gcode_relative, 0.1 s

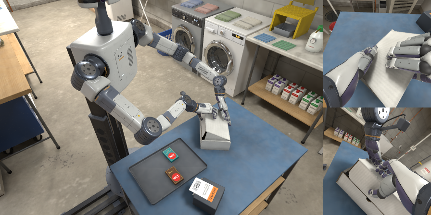R 532 143 925, 24 16 -96, 80 53 29, 61, tips 16 8 124, 21 84 125, 4 84 125, -12 77 122, -27 80 109. L 562 197 880, -43 -42 -80, -90 25 35, 30, tips 56 -104 74, 27 -143 97, 4 -154 102, -18 -145 98, -40 -123 85. Base. Camera 651 -788 1860, -30 67 -68, 93 36 -5

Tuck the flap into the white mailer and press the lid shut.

T1 G91 G1 X2.7 Y0.5 Z2.9 A-0.8 B1.3 C-0.2 S44.1
T2 G91 G1 X0.0 Y0.0 Z0.0 A0.0 B0.0 C0.0 S27.2
